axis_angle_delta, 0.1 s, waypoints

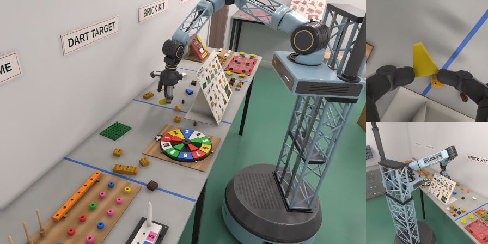R 714 -48 82, 8 0 -100, 17 -99 2, 31, tips 0 -29 158, 30 105 171, 0 25 160, -30 106 171. Base. Camera 674 1365 826, -3 -85 -53, -100 0 6

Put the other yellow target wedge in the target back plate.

position: -1.7 11.5 0.0; rotation: 0.94 -0.04 0.34 0.3; gripper: 1.6; thumb: 0.0 0.2 -0.1; index: 0.0 0.1 0.0; middle: 0.0 -0.5 -0.2; ring: 0.0 0.0 0.0
base: 0.0 0.0 0.0
